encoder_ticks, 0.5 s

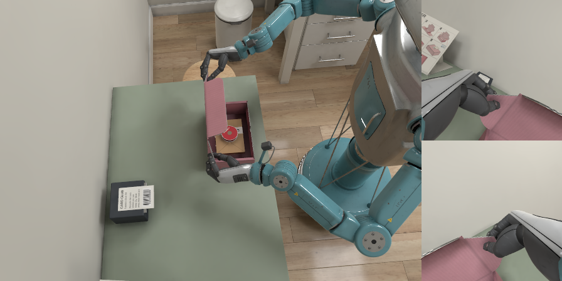R joints 71 39 -65 99 16 -42 131, 680 -100 183, 48 79 -38, 85 -52 0, 0, tips 15 38 124, 22 49 125, 3 52 126. L joints 52 44 -39 104 24 -43 112, 668 196 181, 54 -75 -38, -81 -59 0, 0, tips 15 -40 124, 23 -50 126, 5 -54 125. Torso joints 246. Base. Camera 646 623 1143, 3 -45 -89, -100 2 -4
2854,2494,1309,3176,2235,1567,3538,0,15,38,124,22,49,125,3,52,126,2641,2554,1600,3234,2323,1554,3325,0,15,-40,124,23,-50,126,5,-54,125,246,0,0,2048

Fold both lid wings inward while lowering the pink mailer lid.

2795,2377,1332,3251,1999,1222,3695,0,18,62,114,19,33,117,5,43,120,2573,2403,1629,3335,1986,1254,3496,0,19,-64,113,19,-33,117,5,-45,121,245,0,0,2048
